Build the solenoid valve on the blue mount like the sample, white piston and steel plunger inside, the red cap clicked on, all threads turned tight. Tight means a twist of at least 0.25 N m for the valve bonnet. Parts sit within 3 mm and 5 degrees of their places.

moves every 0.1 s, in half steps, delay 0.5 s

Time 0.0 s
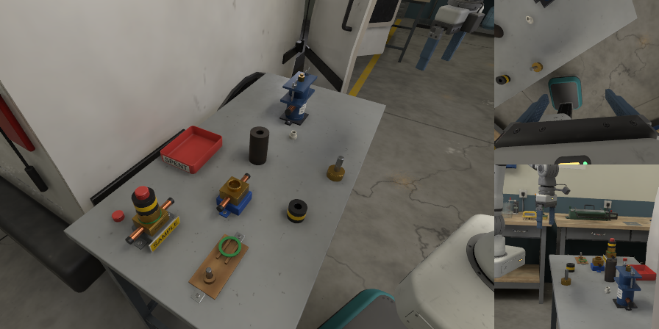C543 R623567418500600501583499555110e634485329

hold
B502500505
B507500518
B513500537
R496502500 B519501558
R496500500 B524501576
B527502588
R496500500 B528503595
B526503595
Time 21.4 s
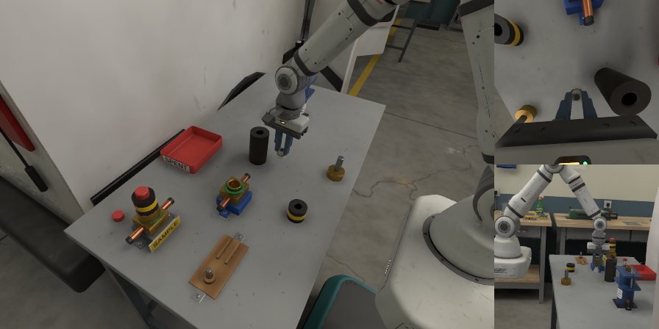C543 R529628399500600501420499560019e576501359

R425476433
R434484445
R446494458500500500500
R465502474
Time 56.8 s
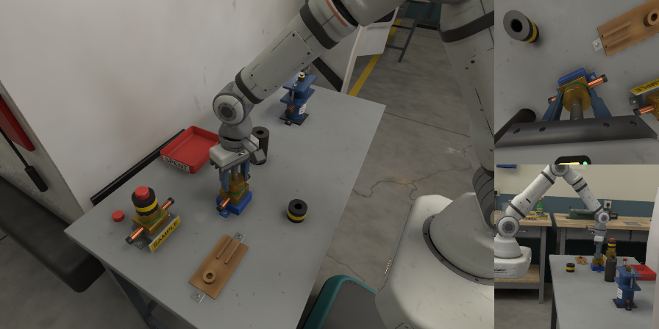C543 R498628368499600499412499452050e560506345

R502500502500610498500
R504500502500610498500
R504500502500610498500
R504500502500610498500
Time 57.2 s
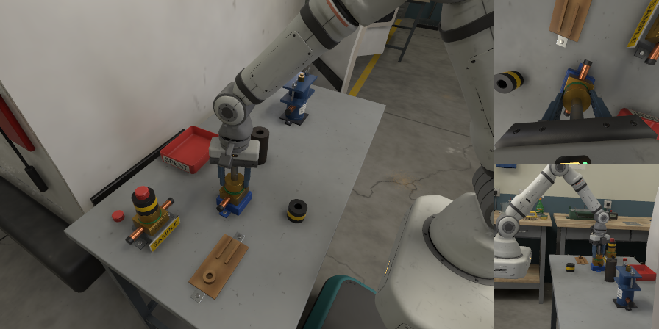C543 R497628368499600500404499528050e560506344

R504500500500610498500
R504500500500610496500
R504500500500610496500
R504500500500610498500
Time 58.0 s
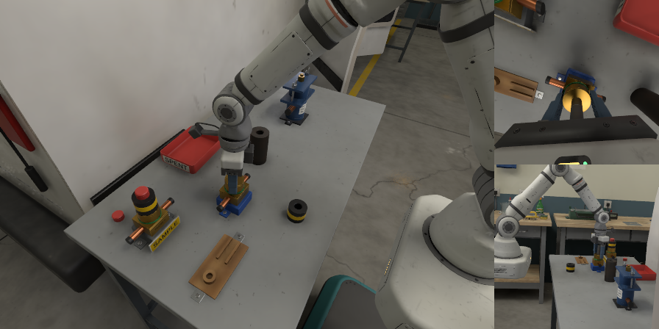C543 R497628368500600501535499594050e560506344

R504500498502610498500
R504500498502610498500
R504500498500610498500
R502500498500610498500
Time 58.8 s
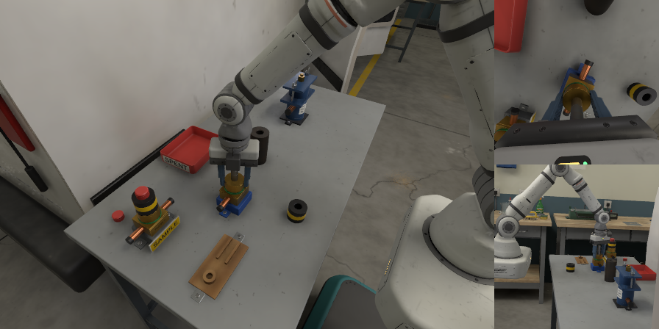C543 R497628368500600500594500467050e560506345

R500500498500610498500
R500500498498604498511
R500500498498568498500
hold
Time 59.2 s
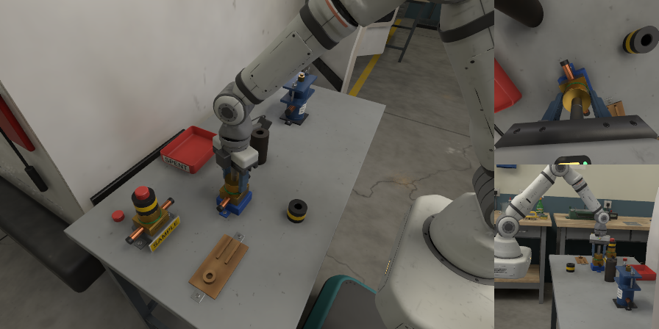C543 R498628368499600500544500410050e560506345

R500500500500504500500
hold
hold
hold
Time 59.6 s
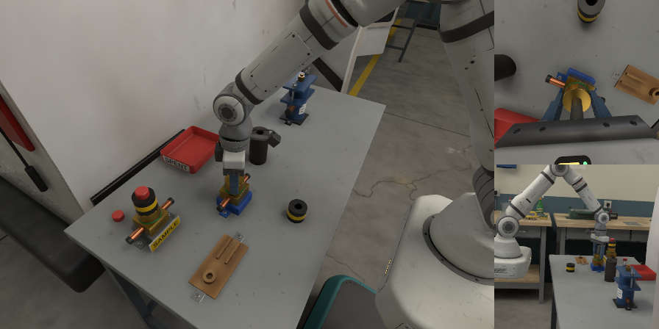C543 R498628368500600500488500401056e560506345

R500498500498454500500
R500498500498410500500
R500500500500386500500
R500500500500384502500
R502500500498384500500
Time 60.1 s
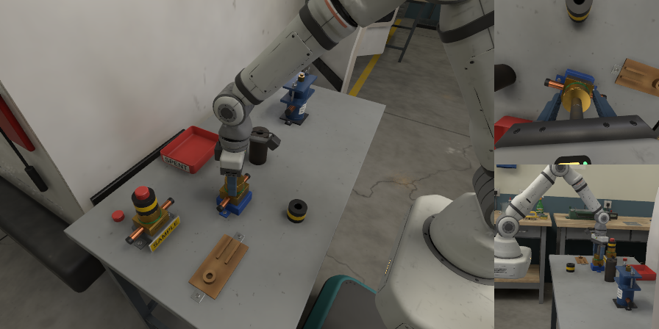C543 R498629368500600500486500401061e560506345

R502498500498386500500
R500500500500384500500
R500500500500384502500
R500500500498384500500
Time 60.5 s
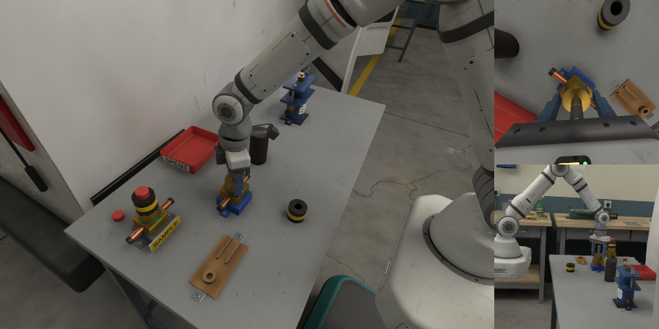C543 R498629368500600500554500416061e560506345

R500498500498386500500
R500500500500386500500
R500500500500384502500
R500500500498384500500
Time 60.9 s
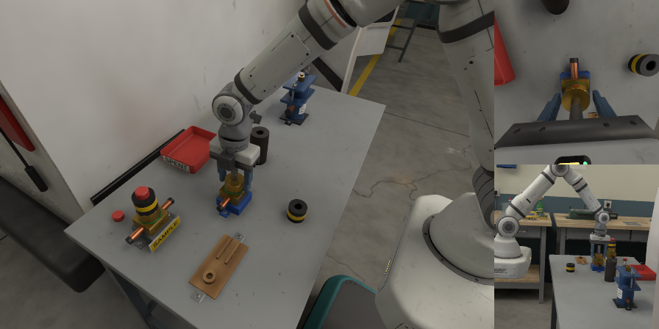C543 R498629368501600500598500482061e560506344

R500500500498384500500
R500500500500384500500
R500498500500384502500
R500498500500384500500
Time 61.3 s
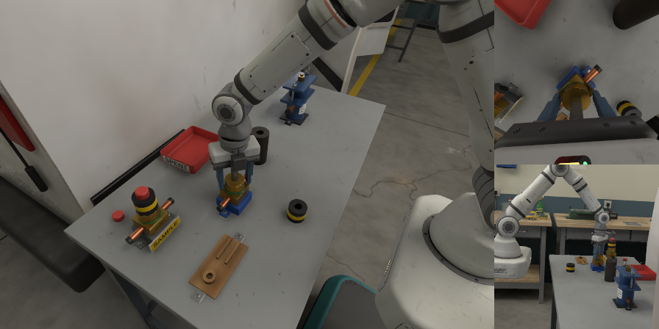C543 R498628368501600501587499550061e560506344

R500500500500386500500
R500500500500386500500
R500500500498384500500
R502500500498384500500
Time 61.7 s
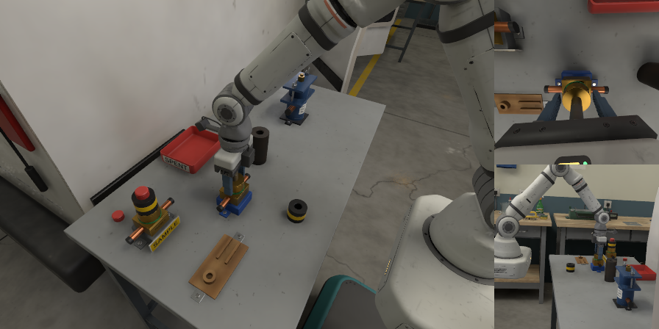C543 R498629368500600501522499598061e560506344

R500500500498384500500
R500498500500384502500
R500498500500384502500
R502500500500386502500
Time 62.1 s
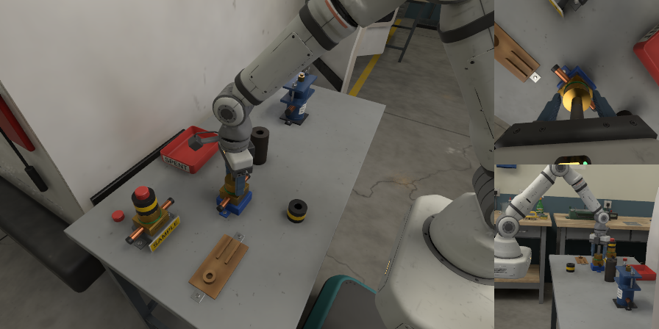C543 R498628368500600501444499583061e560506344

R500500500500392500500
R500500500500430500500
R500500500500472500500
hold
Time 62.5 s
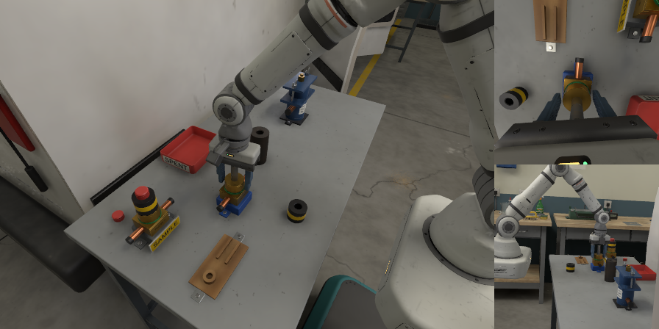C543 R498628368499600500401499516061e560506344

R500500500500500500479
hold
hold
hold
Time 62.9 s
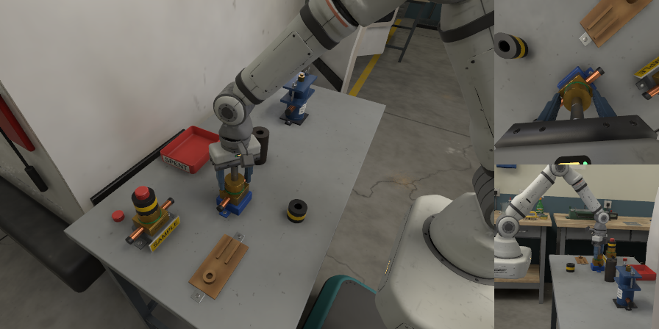C543 R498628368499600500410499456061e560506345

R502498500500508500500
R502498500500544500500
R502498500500586500500
R502498500500610500500
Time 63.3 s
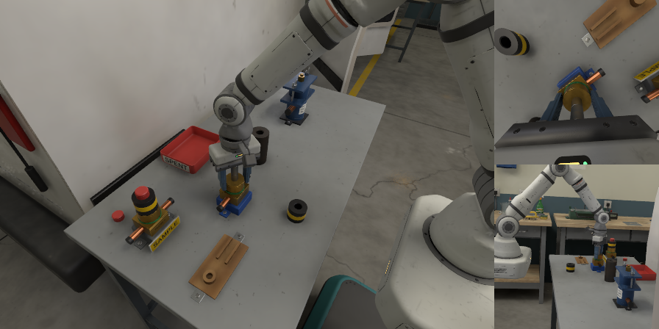C543 R497629368499600500410499456050e560506345

R502500500500616500500
R502500500500616498500
R502500500500614498500
R502500500500614498500
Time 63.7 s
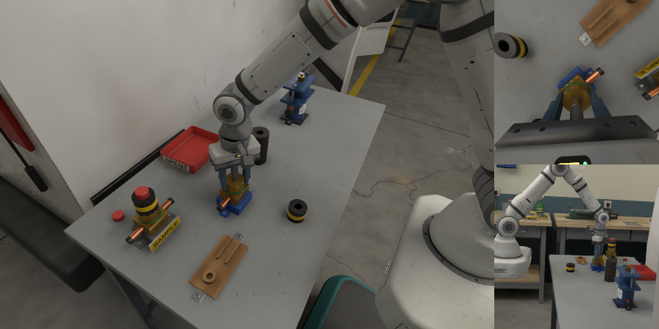C543 R497629368499600500403499474049e560506345

R502500500500614498500
R504500500500616498500
R504500500500616498500
R504500500500614498500
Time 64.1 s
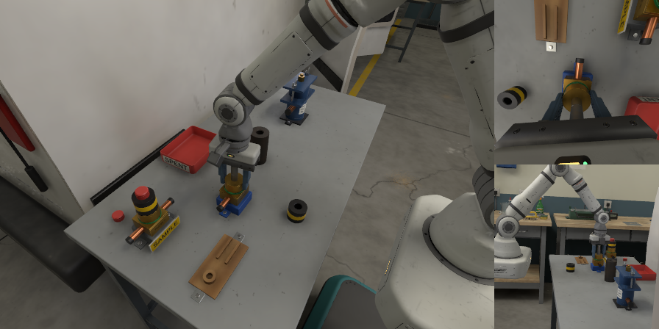C543 R497629368499600500415499552049e560506344

R504500500500614498500
R504500500500614498500
R504500500500614498500
R504500500500614498500
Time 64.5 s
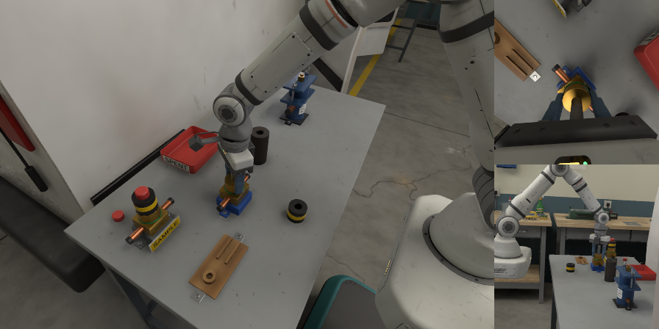C543 R497629368499600501479499598049e560506344

R504500498500616498500
R504500498500616498500
R504500498500614498500
R504500498500614498500
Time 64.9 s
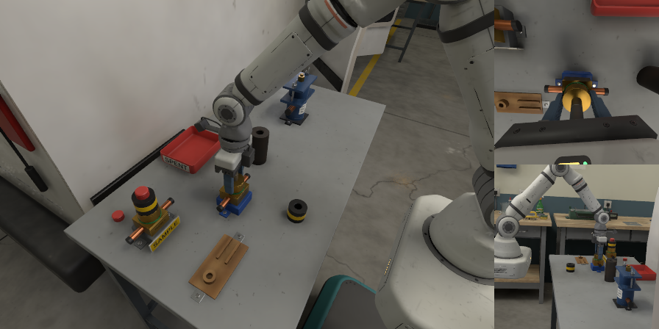C543 R497629368499600501556500583049e560506344

R502500498500614498500
R502500498500614498500
R502500498500612498500
R502500498498594498500
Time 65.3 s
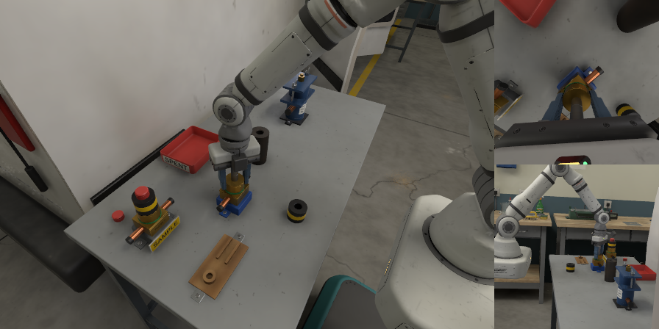C543 R497629368499600500599500517049e560506345

R502500498498574498500
R502500498498562498500
R502500498498556498500
R502500500498538498500
